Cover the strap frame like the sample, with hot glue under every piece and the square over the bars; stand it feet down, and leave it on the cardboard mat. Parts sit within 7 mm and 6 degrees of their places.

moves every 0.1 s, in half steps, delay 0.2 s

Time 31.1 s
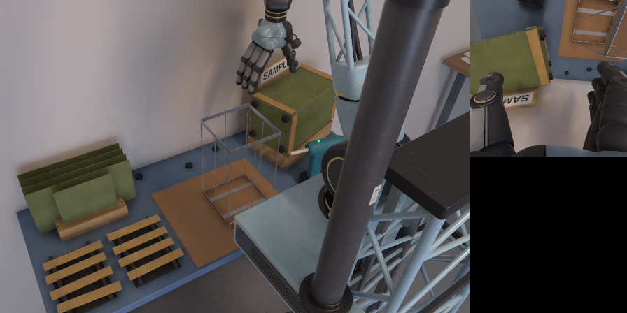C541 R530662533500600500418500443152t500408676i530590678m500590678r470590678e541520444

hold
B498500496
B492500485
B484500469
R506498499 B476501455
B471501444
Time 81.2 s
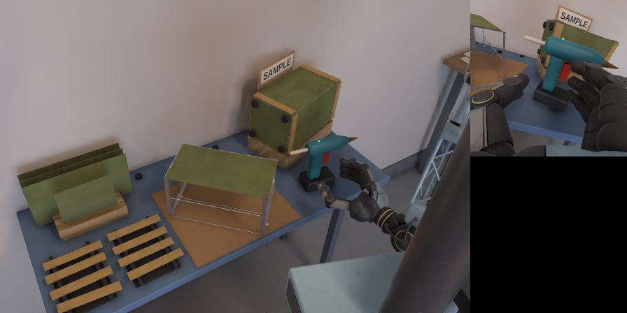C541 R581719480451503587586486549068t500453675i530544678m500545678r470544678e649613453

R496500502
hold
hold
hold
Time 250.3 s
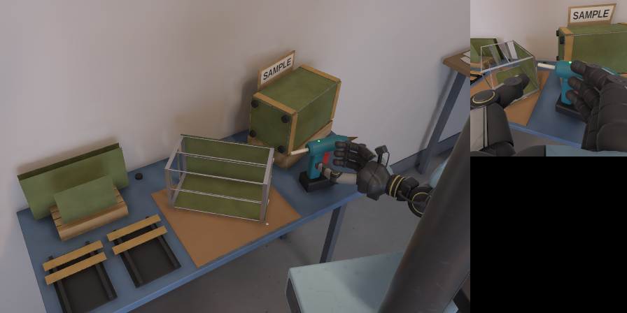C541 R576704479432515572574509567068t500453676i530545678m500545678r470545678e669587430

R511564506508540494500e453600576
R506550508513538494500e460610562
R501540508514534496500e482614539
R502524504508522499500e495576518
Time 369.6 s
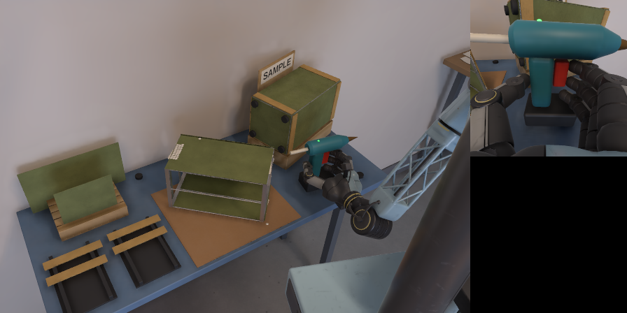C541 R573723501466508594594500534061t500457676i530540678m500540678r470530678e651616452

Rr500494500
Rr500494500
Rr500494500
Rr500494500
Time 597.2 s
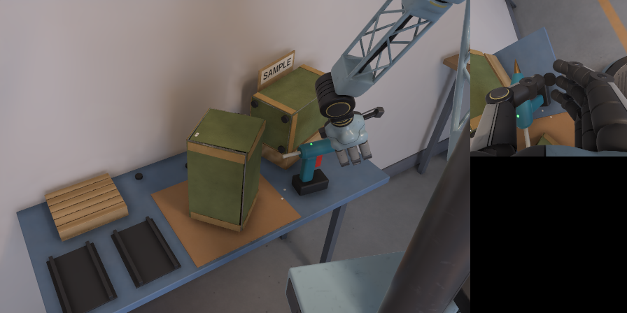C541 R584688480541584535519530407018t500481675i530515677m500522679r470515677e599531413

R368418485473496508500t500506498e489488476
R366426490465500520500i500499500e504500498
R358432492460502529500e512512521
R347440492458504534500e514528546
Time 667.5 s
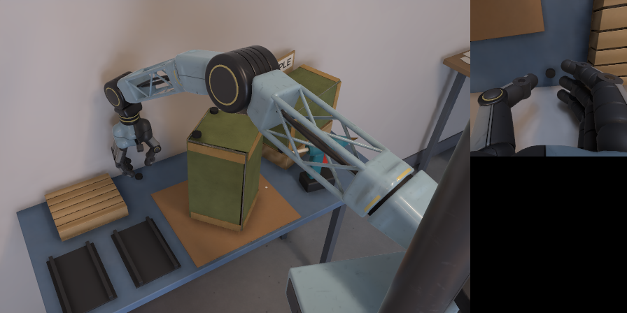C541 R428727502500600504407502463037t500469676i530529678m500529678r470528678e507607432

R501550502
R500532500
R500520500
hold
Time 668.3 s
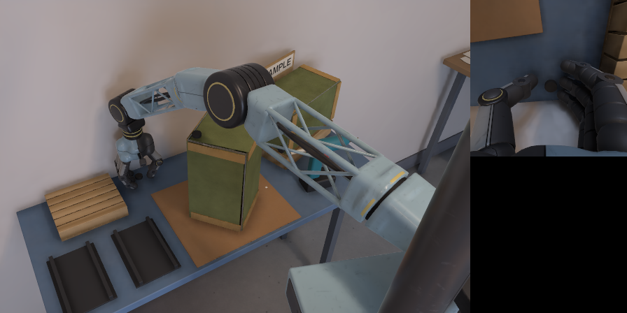C541 R428741503500600503407501463037t500469676i530528678m500529678r470528678e506618434

R512500503
R520500500
R525500497
R528500494
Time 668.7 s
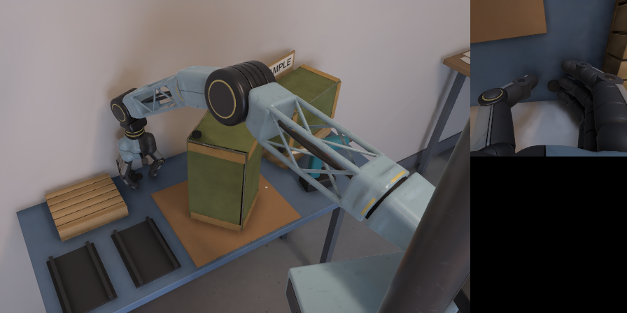C541 R430741503500600503407501463037t500469676i530529678m500529678r470528678e507615435

R525498493
R513488494
R501476497
R497460499
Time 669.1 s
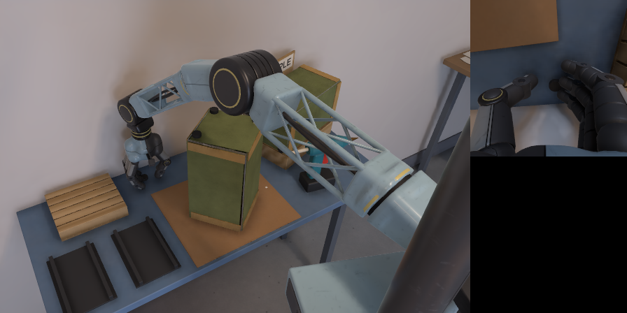C541 R435741502500600504407502463037t500469676i530529678m500529678r470528678e509610435

R501450497
R504442498
R504446498
R502466499
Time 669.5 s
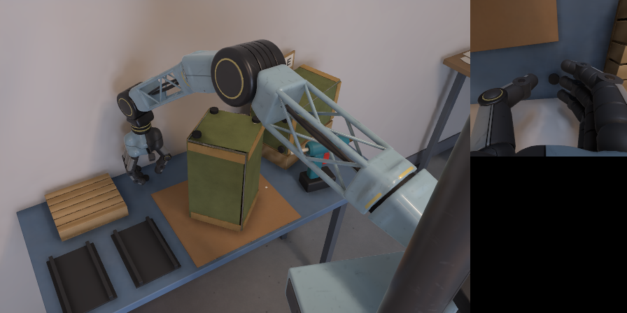C541 R435733502500600504407502463037t500469676i530529678m500529678r470528678e510604434

hold
hold
hold
R502464495504510489500t500498500i500502500m500501500r500502500
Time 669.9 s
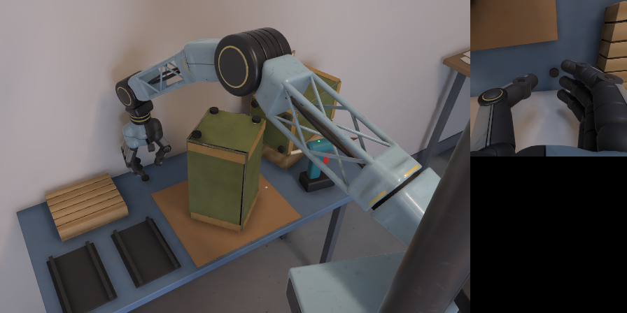C541 R436726502500600504407502463037t500469676i530529678m500529678r470528678e511598433

R507428490506518480500t500495500i500505500m500505500r500505500
R511396482504524480500t500492500i500508500m500508500r500509500
R523386479499526483500t500489500i500510500m500511500r500511500
R532376479493528490500t500488500i500511500m500511500r500512500
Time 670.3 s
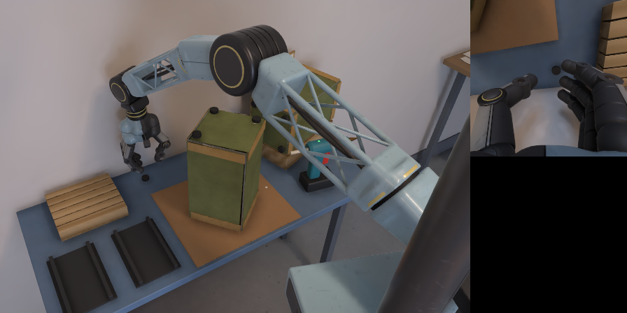C541 R437719501507600506405509469039t500468676i530530678m500530678r470530678e508595429

R537376475489528496500t500490500i500509500m500509500e529424481
R546376475486528502500t500494500e544418487
R551378472481528506500
R560384473477530513500
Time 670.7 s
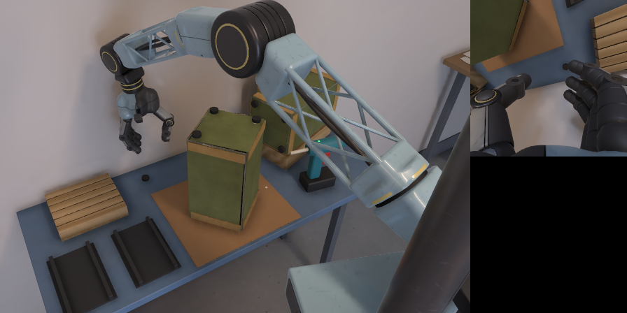C541 R444690495515599499402515490065t500455676i530543678m500543678r470543678e514575423

R566388472474530516500
R575390471473532519500
R583396469471534524500
R590410470471534528500
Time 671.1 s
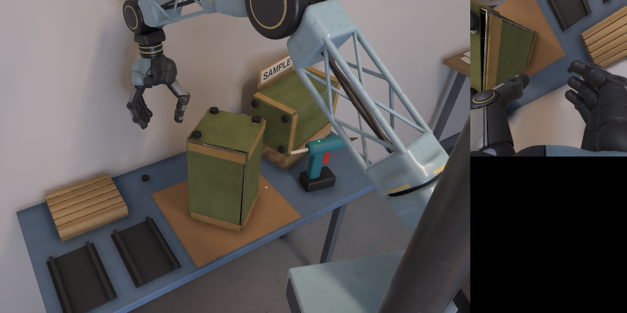C541 R457666489503598482401505510068t500454676i530544678m500545678r470544678e532556422

R597422472470536531500
R597438472468536532500e604436477
R598452473469536534500e596446474
R599468477472538535500
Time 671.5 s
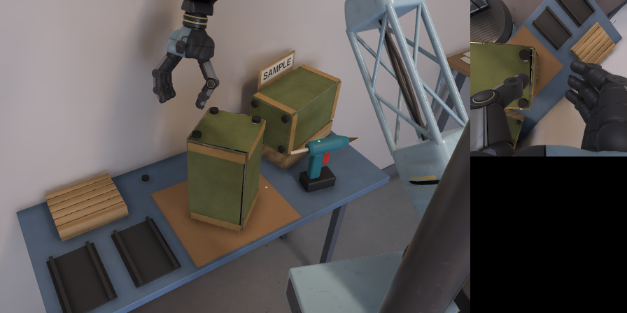C541 R473649483480592467406491532068t500453676i530545678m500545678r470544678e552543419

R603482480474538534500
R605492479476538535500
R605508479476542535500
R607522480476544535500
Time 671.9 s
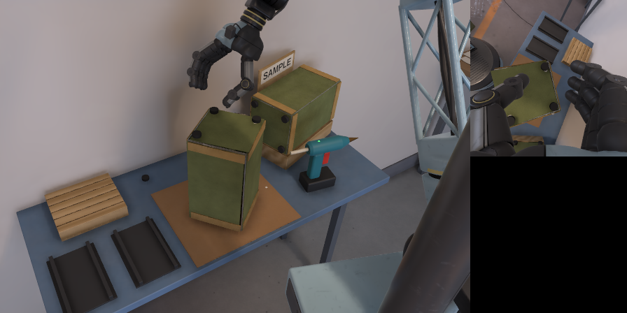C541 R496641477445573461425477562068t500453676i530545678m500545678r470544678e577531412

R609534484478544534500
R612548485481548535500
R612560485483550534500e576518523
R611574487484552532500e576532536
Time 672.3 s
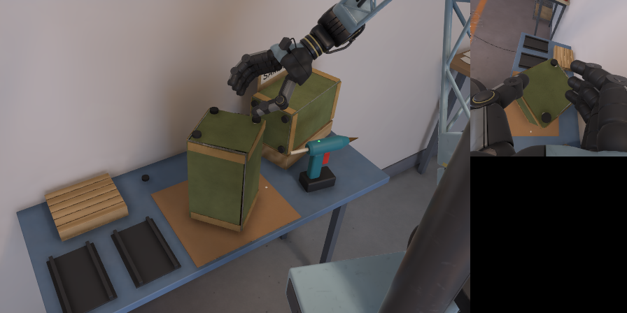C541 R515645474420553472452473584068t500453676i530545678m500545678r470544678e591529411

R603582491486552528500
R598590493487550524500
R592592496488550521500
R582594498490548518500
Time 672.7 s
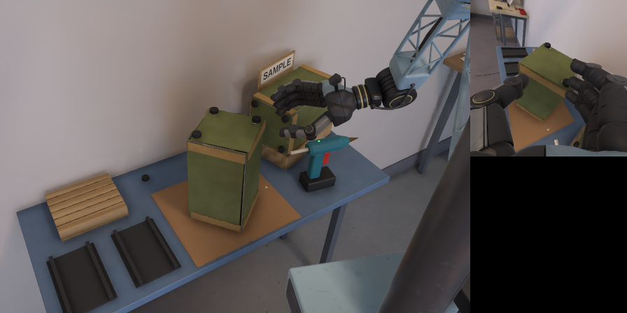C541 R541662472404528506500478598068t500453676i530545678m500545678r470544678e613539421

R575592501492546517500
R569590502493544514500
R563590504493544510500e569598550
R557586505495544509500
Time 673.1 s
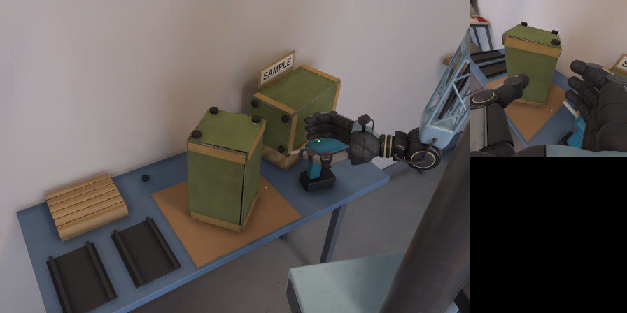C541 R557679472408517535533486594068t500453676i530545678m500545678r470544678e628553431

R550586508494542507500
R546586510494542507500
R541582512496544506500
R535580515498546505500
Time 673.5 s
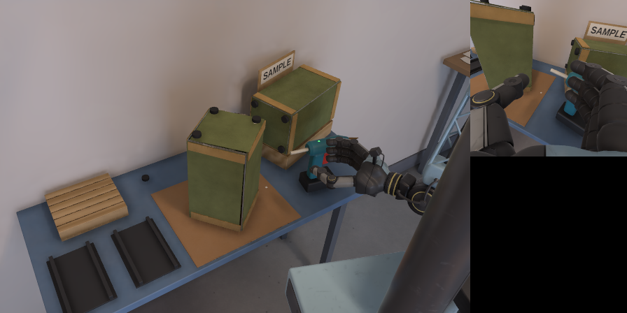C541 R570698474422513562561494579068t500453676i530545678m500545678r470544678e643576441

R528570518501548506500
R515558524501550506500
R508542523502544505500
R501520513502526504500
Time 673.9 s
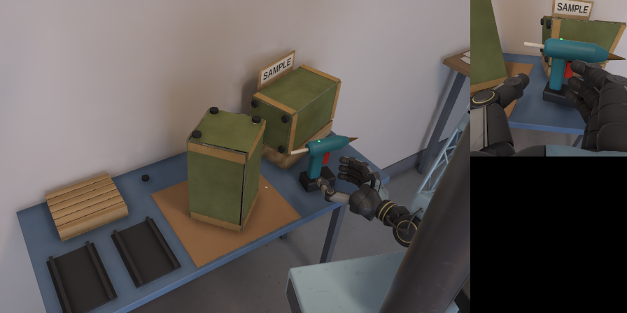C541 R579715478446510584584498554068t500453676i530545678m500545678r470544678e653602447

hold
hold
hold
hold
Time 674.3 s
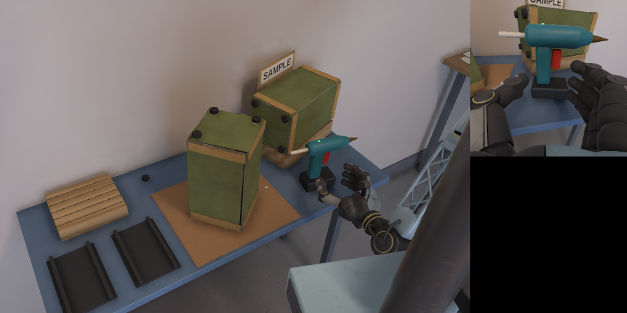C541 R581721481465508593594500535068t500453676i530545678m500545678r470545678e655616450

hold
hold
R498500501
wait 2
R487502525500502500500
R477504552500506500500
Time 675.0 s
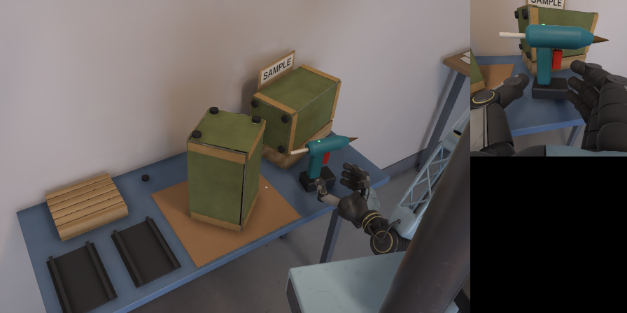C541 R580721481465508593593500535068t500453676i530545678m500545678r470545678e655616450

R473506567
R477506565
R481504555
R486502542
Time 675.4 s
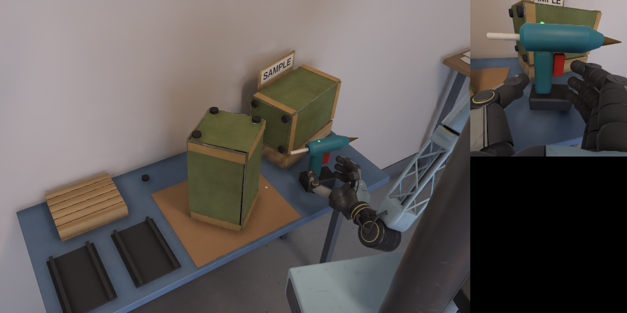C541 R575722494467508594594500533068t500453676i530545678m500545678r470545678e650616453

R492502526
R495502513
R496500506
hold
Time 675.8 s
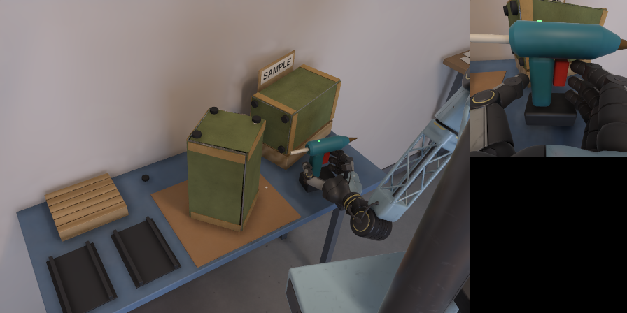C541 R573723500467508594594500533068t500453676i530545678m500545678r470545678e648615454

hold
Rt500502500i500498500m500498500r500498500
Rt500505500i500495500m500495500r500495500
Ri500495500
Rt500505500i500495500m500495500r500495500
Rt500505500i500494500m500495500r500495500
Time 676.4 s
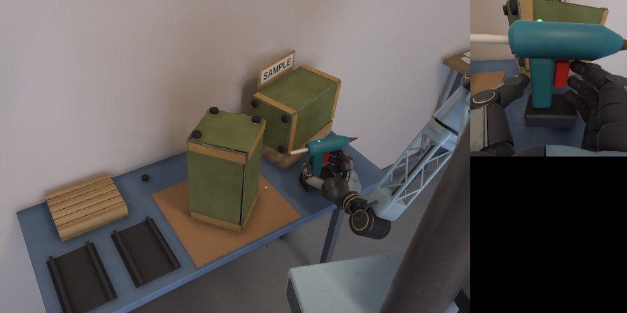C541 R573723501467508594594500533066t500455676i530543678m500543678r470543678e647615454

Rt500501500i500499500m500499500r500495500
Rr500495500
R500500500r500495500
Rr500495500
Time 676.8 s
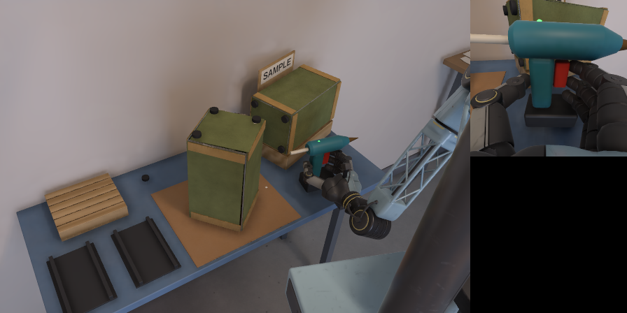C541 R573723501467508594594501533060t500458676i530540679m500540678r470536678e647615454

Rr500495500
Rr500495500
Rr500495500
Rr500495500
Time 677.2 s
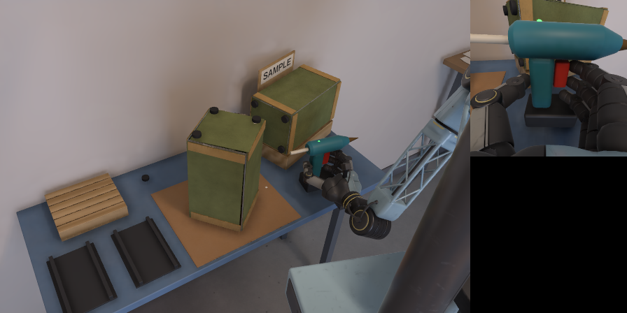C541 R573723501467508594594501533060t500457676i530540679m500541678r470531678e648615454

Rr500495500
Rr500495500
Rr500495500
Rr500495500
